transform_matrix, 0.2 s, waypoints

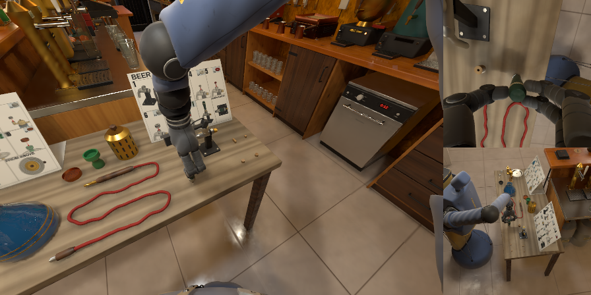R 490 125 98, 0 0 -100, -82 -57 0, 22, tips 0 -25 159, 15 20 161, -15 18 160. Head 2 45. Camera 137 1 540, 71 3 -71, 4 -100 0
matrix: 0.573 -0.820 0.003 0.490 -0.820 -0.573 -0.002 0.125 0.003 -0.001 -1.000 0.098; gripper: 0.022; thumb: 0.000 -0.025 0.159; index: 0.015 0.020 0.161; middle: -0.015 0.018 0.160
head: 0.038 0.781

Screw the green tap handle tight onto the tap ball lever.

matrix: 0.655 -0.755 0.018 0.491 -0.755 -0.655 0.009 0.125 0.005 -0.020 -1.000 0.134; gripper: 0.007; thumb: 0.000 -0.019 0.156; index: 0.015 0.014 0.158; middle: -0.015 0.015 0.159
